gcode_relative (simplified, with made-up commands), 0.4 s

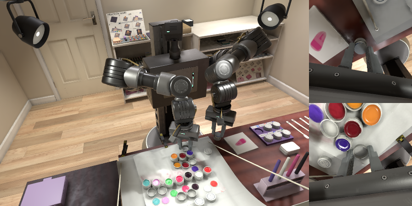R 528 -136 16, -2 7 -100, -58 -81 -4, 31. L 510 25 30, 0 1 -100, -73 -69 -1, 26. Base. Camera 1029 -355 623, -81 17 -57, 26 96 -8

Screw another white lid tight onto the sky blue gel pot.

T1 G91 G1 X0.0 Y0.0 Z0.0 A0.0 B0.0 C0.0 S26.5
T2 G91 G1 X0.0 Y0.0 Z0.0 A0.0 B0.0 C0.0 S41.0
